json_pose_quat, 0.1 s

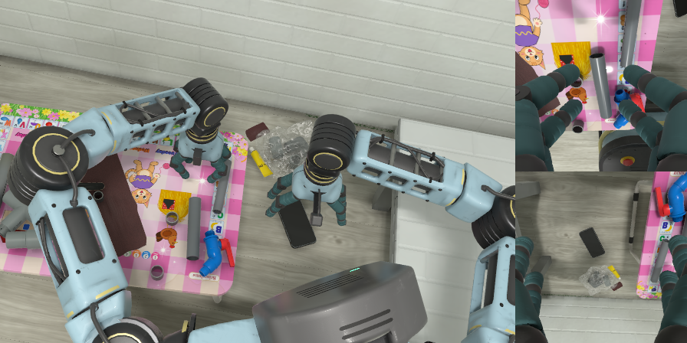R 410 -12 489, 0 0 -100, 0 100 0, 112, tips 19 -66 131, 19 66 131, -19 66 131, -19 -66 131. L 512 196 402, -1 0 -100, -4 -100 0, 36, tips 19 26 131, 19 -26 131, -19 -26 131, -19 25 131. Camera -101 137 1488, 50 -5 -87, 9 -99 10
{"right": {"position": [0.410, -0.012, 0.489], "rotation": [0.001, 0.000, -1.000, 0.001], "gripper": 0.112, "thumb": [0.019, -0.066, 0.131], "index": [0.019, 0.066, 0.131], "middle": [-0.019, 0.066, 0.131], "ring": [-0.019, -0.066, 0.131]}, "left": {"position": [0.512, 0.196, 0.402], "rotation": [0.001, 1.000, -0.021, -0.005], "gripper": 0.036, "thumb": [0.019, 0.026, 0.131], "index": [0.019, -0.026, 0.131], "middle": [-0.019, -0.026, 0.131], "ring": [-0.019, 0.025, 0.131]}}

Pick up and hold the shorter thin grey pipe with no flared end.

{"left": {"position": [0.542, 0.169, 0.366], "rotation": [-0.001, 1.000, -0.025, 0.000], "gripper": 0.037, "thumb": [0.019, 0.027, 0.130], "index": [0.019, -0.027, 0.131], "middle": [-0.019, -0.027, 0.131], "ring": [-0.019, 0.026, 0.132]}}
